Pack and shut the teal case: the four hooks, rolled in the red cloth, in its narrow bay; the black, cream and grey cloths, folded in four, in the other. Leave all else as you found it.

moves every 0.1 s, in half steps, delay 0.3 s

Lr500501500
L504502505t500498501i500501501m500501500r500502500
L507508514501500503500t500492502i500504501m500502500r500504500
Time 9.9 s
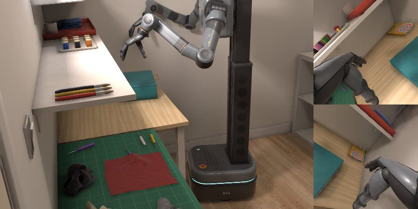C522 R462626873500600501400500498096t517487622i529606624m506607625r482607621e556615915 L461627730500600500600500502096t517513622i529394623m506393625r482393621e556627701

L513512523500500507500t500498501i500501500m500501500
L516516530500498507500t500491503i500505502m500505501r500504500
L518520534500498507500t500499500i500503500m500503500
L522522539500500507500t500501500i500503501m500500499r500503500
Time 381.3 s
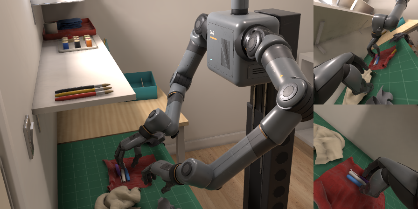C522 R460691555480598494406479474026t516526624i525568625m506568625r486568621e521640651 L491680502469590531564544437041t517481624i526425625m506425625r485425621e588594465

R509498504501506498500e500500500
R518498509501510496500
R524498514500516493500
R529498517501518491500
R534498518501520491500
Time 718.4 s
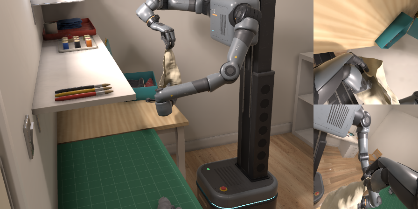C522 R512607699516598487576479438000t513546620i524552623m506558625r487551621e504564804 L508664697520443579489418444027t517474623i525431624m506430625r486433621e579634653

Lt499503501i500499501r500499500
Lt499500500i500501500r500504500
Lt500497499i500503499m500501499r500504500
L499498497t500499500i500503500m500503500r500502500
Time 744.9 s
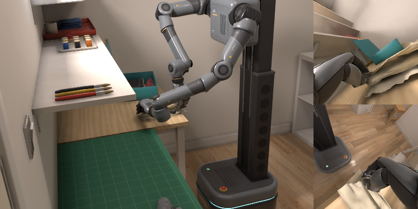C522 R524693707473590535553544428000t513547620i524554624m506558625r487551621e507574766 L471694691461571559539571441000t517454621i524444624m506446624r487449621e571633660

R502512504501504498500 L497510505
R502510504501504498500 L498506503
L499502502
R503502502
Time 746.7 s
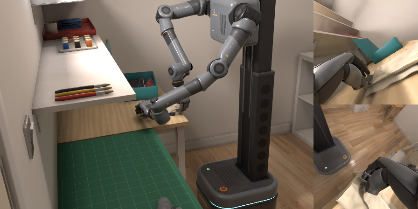C522 R524697707476590536550544425010t517533624i525560625m506559625r486560621e507578766 L471698692461571559539571441010t517466624i525440625m506440625r486440621e567631663

hold
Lt500501500
Rt500497500i500503500m500503500r500503500 Lt500502501i500497500m500497500r500497500
hold
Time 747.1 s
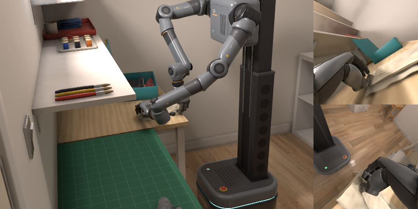C522 R524697707476590536550544425015t517531624i525563625m506562625r486563621e507578766 L471698692461571559539571441016t517470624i525438624m506438625r486437621e567631663

L501500498t500501500
R501500498
R502500497 L502498497
R503498492 L502496494
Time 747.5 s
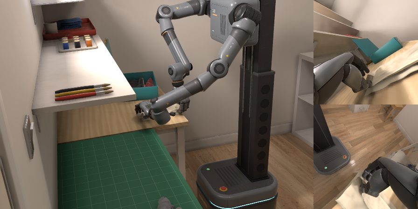C522 R524697707476590536550544425021t517528624i525566625m506565625r486566621e507578766 L471698692461571559539571441022t517473624i525435625m506435625r486434621e567631663

R504496486500502500500m500501500r500501500 L503496488i500499500m500499500r500499500
R504494479498504499500 L505492482
R507494476498504499500t500499500 L508492477t500501500
R509492475498506499500 L509492475
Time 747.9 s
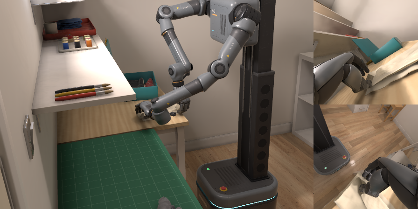C522 R524697706476590536550544425022t517527624i525566625m506566625r486566621e508578765 L471697691461571559539571441022t517473623i525434625m506434625r486434621e567631662

R510492478496506499500i500501500 L509490475
R508492484496506499500 L507488478
R508490491496508499500t500499500i500501500m500501500r500501500 L508488481i500499500m500499500r500499500
R509488497494510498500i500501500 L508488484498498499500
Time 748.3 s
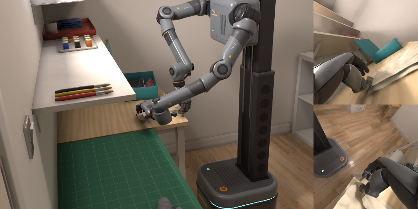C522 R526695701478591536547542423023t517527624i525566625m506567625r486567621e508579763 L473696686461571559539571441024t517473623i525433625m506433625r486433621e570632659

R511486502489510498500t500498500i500501500m500502500r500502500 L508484484497498498500t500501500e527504477
R512482503488514497500i500501500 L507480486495498497500
R511480505486518496500t500498500i500502500m500502500 L509480487493496496500i500499500m500499500
R513480506485520497500r500501500 L508478488492496494500t500501500
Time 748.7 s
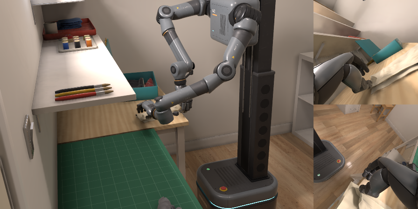C522 R528693699481592533543538418025t517526624i525568625m506567625r486568621e508578764 L475693681461571558540570441025t517473623i525433625m506433625r486432621e574633657

R514478507483520496500r500501500 L508476488492496494500t500501500r500499500
R516478506481522497500t500499500i500501500m500501500r500501500 L508476488491496492500
R514480507481524497500t500498500i500501500m500502500r500502500 L509476489491496492500t500501500i500499500m500499500r500499500
R513480509479524496500i500501500 L508476491490494493500
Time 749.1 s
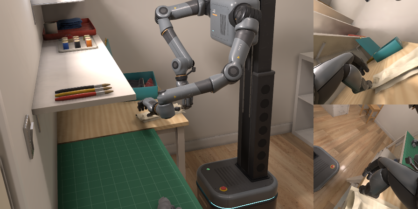C522 R531688699488596525532528409029t517524624i526569625m506569625r485569621e505580774 L476688678462576553544565438026t517474623i525432625m506432625r486432621e582634651

R512482508479524496500t500498500i500502500 L507478493490494493500t500501500r500499500
R512484508482524495500r500501500 L506478494490496493500
R512488508482524495500m500501500r500501500 L505482496490496493500t500501500i500499500m500499500r500499500
R509494508481522497500t500499500i500501500r500501500 L505484496492496494500
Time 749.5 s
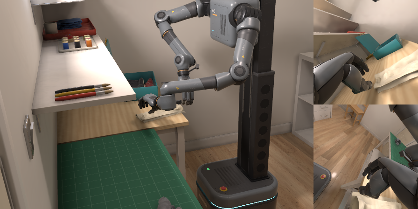C522 R534683701495599511515512402032t517523624i526571625m506571625r485571621e505588791 L478683675465582545551557435028t517475623i526431625m506431625r485431621e588633646

R506498509481520499500t500499500i500501500m500501500r500501500 L506486499494496494500t500501500r500499500e509488479
R506502509484520506500r500501500 L504488501496498495500
R509502508484520509500t500498500i500501500m500501500r500501500 L503490502495498497500t500501500i500499500m500499500
R508502510483520511500t500499500 L503490502495498497500
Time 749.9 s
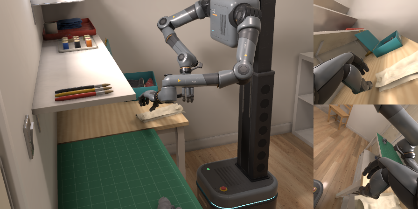C522 R536681702499600497498497400034t517522624i526572625m506572625r485572621e510600806 L480679674468587539555550434030t516476623i526430625m506430625r485430621e592631642

R509504511482520512500t500499500i500501500m500501500r500501500 L503490502493498496500t500501500r500499500
R508506513482522512500t500499500 L503490502494496494500
R507506514481522511500i500501500m500501500r500501500 L503490502496496495500t500501500
R507504514481522511500t500499500 L503490502495498497500
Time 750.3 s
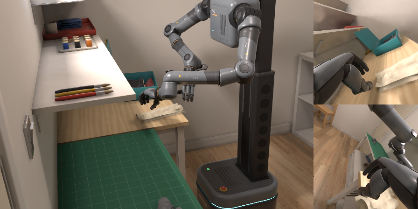C522 R537681703492599486482484403036t517520624i526573625m506573625r485573621e519612817 L480677674470589535558546433031t516477623i526429625m506429625r485429621e593629638

R508506513482522512500t500499500i500501500m500501499r500501500 L503492502495498497500t500501500i500499500m500499499
R508506513482522512500 L502492504496498495500
R507506514482522512500t500499500i500501500m500501500r500501500 L502492501494498494500t501501500m500499500r500499500
R504506515482522512500t500499500m500501500 L502492501493498496500
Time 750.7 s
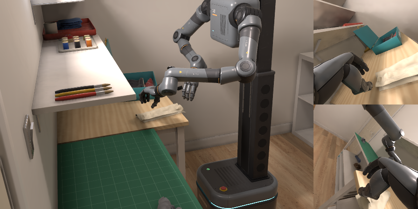C522 R538682706480595474468469411038t517520623i526574625m506574625r485574621e534623825 L481675675473591530561541432032t516477623i526429625m506429625r485428621e594627636

R504506515482520512500t500498500i500501500m500502500r500501500 L503492502495496497500t500501500i500499500m500499500
R506506516482520512500m500501500 L502492504497496498500
R507506514481522511500i500501500m500501500r500501500 L502494504496498495500t500501500m500499500r500499500
R506508513483520511500r500501500 L503494502496498495500
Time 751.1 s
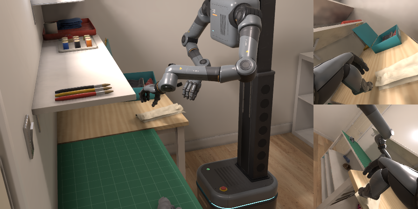C522 R539683709468588466457455422040t516519623i526575625m506575624r485575621e548630830 L482673675476593526564536432034t517478623i526428625m506428625r485428621e594625635

R504508515483518511500t500499500i500501500m500501500r500501500 L502494501495498497500t500501500i500499500
R504506515483518511500r500501500 L501496503497498498500
R506506513486518510500i500501500m500501500r500501500 L501494503497498498500t500501500m500499500r500499500
R504506512487518508500 L502494504497498498500
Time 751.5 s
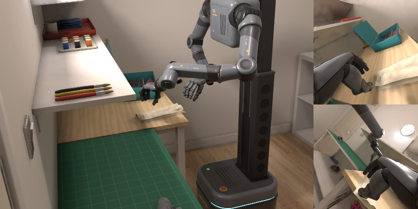C522 R539684712455580461450441437042t516517623i526576625m506576624r485576621e556634831 L482672675478595523567532432036t517479623i526427625m506427624r485427621e594624634

R504508512487516508500t501499500i500501500m500501500r500501500 L502496504498500496500t500501500m500499500
R504508512488514507500 L501498503498500496500
R502508511491512506500t500498500i500501500m500501500r500501500 L499496502t500501500i500499500m500499500r500499500
R502506508491512506500r500501500 L501496503498498499500
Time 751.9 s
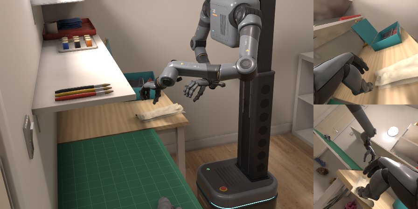C522 R540686715444572459446431451044t516517623i526577625m506577624r485577621e562636830 L483671676479596520568529433037t517480623i526426625m506426625r485426621e594624633

R502506508491510506500i500501500m500501500r500501500 Lt500501500i500499500
R503504507492508504500i500501500r500501500 L502500501498500499500
R502502504496506502500
hold
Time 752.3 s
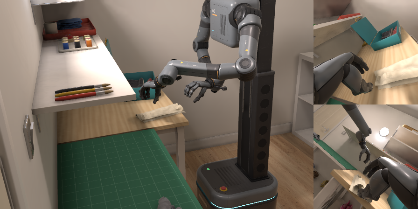C522 R540687718437566459445425462047t517515623i526578625m506578624r485578621e565639827 L483670676481596519569527433039t517481623i526426625m506425625r485425621e594624633

hold
hold
R493502503500494500500t500501500i500499500m500499500r500499500 L494508506497496498500t500499500i500501500m500501500r500501500
R485506504499488502500m500500501r500498500 L487516513496492495500t500498500i500502500m500502500r500502500
R478508507499482502500t500505500i500497500m500499500 L481522521494490491500t500496500i500503500m500501500
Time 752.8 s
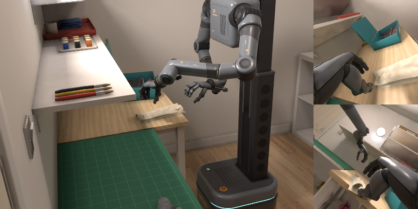C522 R540688719435564460445423466047t517515623i526579625m506579624r485579621e567640826 L483670676482597518569526433040t517481623i526425625m506425625r485425621e594623633

R476508508497480501500t500502500i500498500m500498500r500498500 L477528523492490490500t500499500m500502500r500502500
R473508508497478501500t500504500i500497500e445472514 L476532525492488490500t500497500i500502500
R471508507499476502500t500501500m500498500r500498500 L476536525491486489500t501492499i500505499m500503499r500502500
R469508506499474502500t500503500i500498500 L474536524491486489500t500499500i500501500m500501500
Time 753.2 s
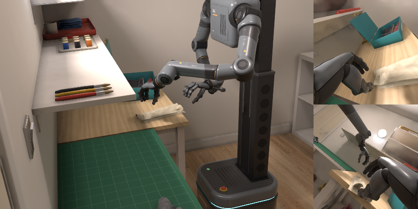C522 R538689719438564454449423462045t517516624i526577625m506579625r485577621e562637828 L480674679485598514573521435036t517479623i526427625m506427625r485427621e591625635

R469508503497476501500t500506499i500496499m500498499r500498500 L474538524491488489500t500495499i500504499m500502499r500503500
R472508503497478501500t500501500i500499500m500499500 L477536523491488492500t500502501i500500501m500501501
R473508504500482500500i500499500m500497500r500498500 L481532521493488493500t500498500i500501500m500501500r500502500
R476506503500488500500t500501500i500499500m500499500 L486530517493492493500t501492498i500505499m500502499
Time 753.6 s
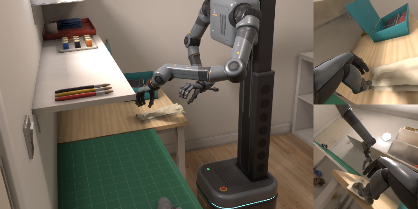C522 R532690720446562443457422454040t517519624i526575625m506576625r485576621e550631831 L475681684492599507581510442028t517474623i526431624m506429624r485429621e583628642

R480504501500492500500t500499500i500499500m500498500 L488526511494494494500t499500500i500501500m500501500r500501500
R484502499 L493522507t500496499i500503499m500502500
R486502496t500499500m500501500r500499500 L497520505498498499500t499505502i500498501m500500501
R487502491m500499500 L498516503497498498500t500501500i500500501
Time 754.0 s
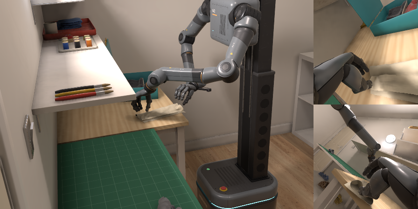C522 R526692721454562436464421450035t517521623i526573625m506574624r485574621e543626831 L471689688499600501586501448024t517472623i525433624m506430624r485431621e576630649

R487502487m500500501 L498516503t500504501i500498501m500501500
R488502485t500504500i500498500m500498500 L498516503499500497500m500501500
R488502485t500501500i500499500 L498516503499500497500t500501501r500501500
R488502482 L498516503m500501500
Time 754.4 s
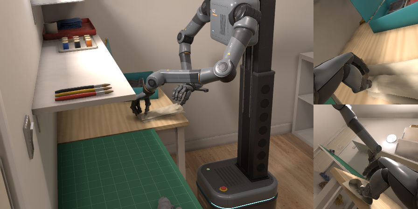C522 R523693720456562435465421449035t517521623i526572625m506574624r485573621e541626829 L470694689502600499587498450024t517472623i525433625m506431625r486432621e574631653

R491502482t500499500r500498500 L499514502498498499500
R492502483r500499500 L500512500
R492500483r500498500 L499508502498500499500
R494500487r500501500 L499506502
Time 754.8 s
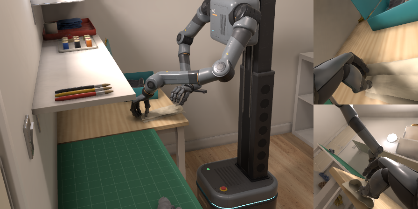C522 R520693716456562435465422449032t517523623i526571625m506572625r485572621e540627827 L469697690503600498587496451026t517474624i525433625m506432624r486432621e572631655

R497500491r500501500 L500504500
R499500494 L500502500
hold
Rr500499500
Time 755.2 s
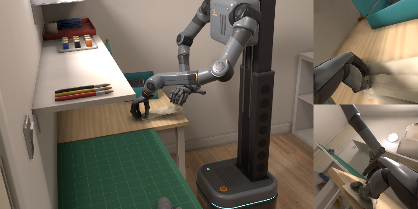C522 R519694712456562435465421449033t517522623i526571625m506572625r485571621e539628824 L469699690504600497587495451025t517474624i525432625m506433624r486433621e571631656

hold
Rr500498500
R500498500t500504500i500498500m500499500r500495500
R497496501t500501500i500499500m500498500r500499500
Rt500503500i500498500m500499500r500496500
R497498501t500501500m500498500r500501500 Lt500499499i500501499m500501500r500501500
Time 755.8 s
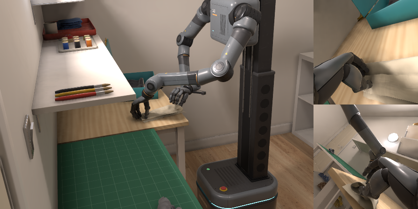C522 R519694712456562435465422449033t517522623i526571625m506572625r485570621e539629824 L469700690504600497587495451025t517474624i525432625m506433624r486433621e571631656

R496498499t500503500i500498500m500499500r500496500
R494498498t500501500m500498500r500501500 Lt500499500m500499500r500502500
R494502498t500503500i500498500m500499500r500496500 Lt500495499i500502500m500501500r500505500
R495502497t500501500i500499500m500498500r500501500 Lt500499500i500500501r500501500
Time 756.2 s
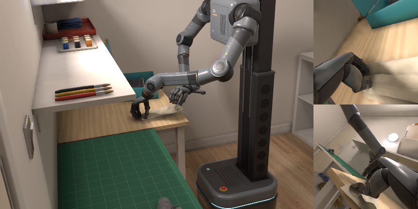C522 R518693712456562435465422449028t517525623i526569625m506570624r486568621e539628824 L469700690504600497587495451024t517473624i525433624m506433624r486433621e571631656

R497502498t500503500i500498500m500499500r500496500 Lt500498500m500501500r500503500
R497502498t500501500m500498500r500500499 Lt501493498i500503499m500502499r500502500
Rt500502500m500499500r500496500 Lt500501500i500501500m500500501r500501500
R500502500t501508498i500495499m500497499 Lt500495499i500505499m500502500r500503500
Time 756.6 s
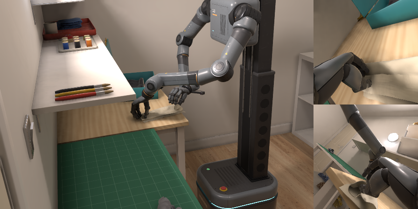C522 R517693711456562435465422449024t517527623i525567625m506568624r486566621e538628823 L469700690504600497587495451020t517470623i525434625m506434624r486436621e571631656

R502504501t500502500i500497500m500496500r500499500 Lt499503501i500500501r500500499
R503504502t500505499i500497500m500498500r500498500 Lt500500501i500501500r500503500
R502504504t499498501i500500501r500499500 Lt501493498i500504499m500503499
R502504504t500502501i500496500m500496500r500497500 Lt500498500i500505500m500504500
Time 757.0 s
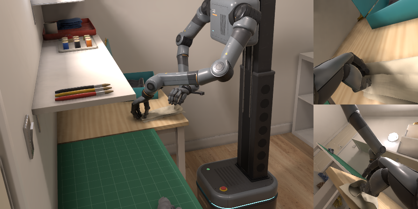C522 R516694711456562435465422449016t517532623i525564624m506566624r486562621e538628823 L469700690504600497587495451015t517467622i525437624m506435625r486439621e571631656

R502504504 Lt500498501
R502504504t500504500i500495500m500496500r500496500 Li500503501m500504501r500502500
R502504504t500502500i500499500m500500501r500496500 Lt500498501m500504500
R503502502t500508498i500496499m500498500r500495500 L500500500t501491497i499506498m500503499r501506500
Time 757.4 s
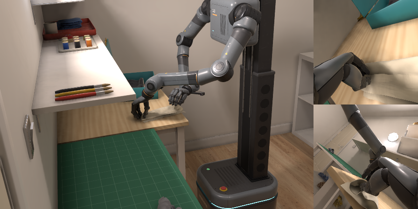C522 R517695712456562435465421449012t517533624i525561625m506562624r486560621e538629823 L469700690504600497587495451009t517465622i525440624m506439624r486441621e571631656

R502502501t500501500i500499500r500499500 Lt502482494i499512496m500506498r501507500
Rt500503499i500498499r500497500
Rt501507498i500495499m500497499 Lt501490496i499507497m500503499
Rt501512496i499493498m500496499r500497500 Lt502489496i499509497m500502499
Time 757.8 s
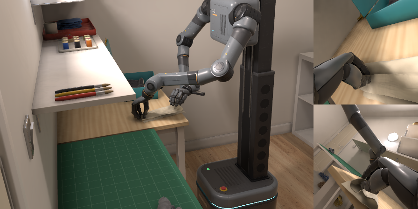C522 R517695712456562435465422449004t517538623i524557624m506560625r487555621e539629823 L469700690504600497587495451000t518460623i524445624m506443624r487445621e571631656

Rt502518493i499490496m500495498 Lt503481492i499513495m500504498r500501500
R502500501t503521491i499487495m500494498r500498500 Lt503480491i499514494m500505498
Ri499486494 Lt503480491i499515494
Rm500496498
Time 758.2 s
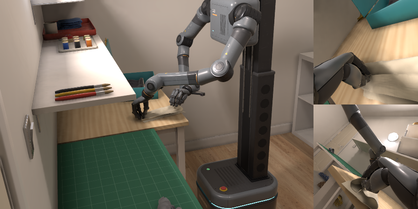C522 R517696712456562435465422449000t517541622i524555624m506556624r487553621e539629823 L469700690504600497587495451000t517458622i524445624m506446623r487449621e571631656

Rt504517492r500499500 Lr500501500
Ri499485494 Lt504480491m500505498
Lt504479491
hold
Rr500499500
Rt504518492 Li499516493r500501500
Lm500506497
hold
R500498500499498502500m500496498
R501496503500498500500 L499496502
R499492504501496498500 L498490503501502498500
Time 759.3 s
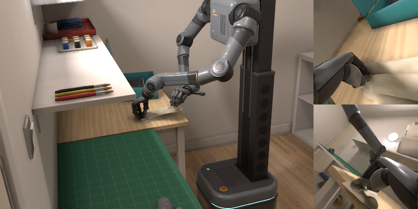C522 R518696713456562435465422449000t515546621i524555624m506553623r487550621e539629823 L469700690504600497587495451000t516457622i524445625m506446624r487451621e571631656

R501488506501494498500 L499486504499504497500
R501484506503492499500 L498482506498504499500
R500482507503492499500 L498480506500504500500
R502480508501490498500 L498478506498506499500
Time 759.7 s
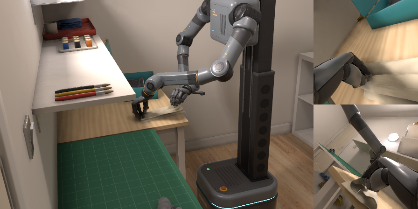C522 R518695713457562435466422448000t515546621i524555624m506554623r487550621e538628824 L469699691505600497587495451000t516457622i524445625m506446623r487451621e571631656

R502480511501490498500 L499478509499506497500
R502480511504490498500 L498476511499506497500
R502480508504490498500 L497476508498506499500
R500480507501490498500 L497476508500506500500
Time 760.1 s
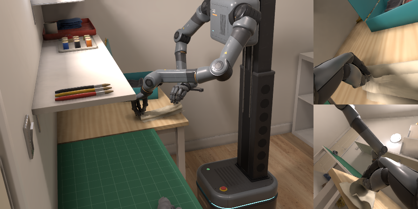C522 R518691715462564433469423445000t515546621i524555624m506554623r487550621e535623827 L468695692505600496585493447000t516457622i524445625m506446623r487451621e570630655

R502482508501490498500 L498480506501506498500
R502484508501492498500 L497482505499504497500
R501486506501494498500 L497484505498504499500
R499490504503496499500 L498488506
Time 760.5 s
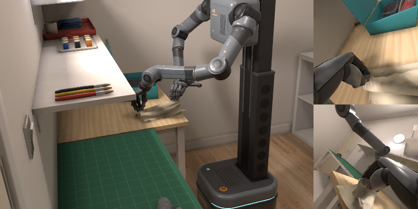C522 R519687717467566432472425441000t515546621i524555624m506554623r487550621e531617830 L468689694506600495582492444000t516457622i524445625m506446623r487451621e568628654

hold
R500498500500498500500
hold
hold
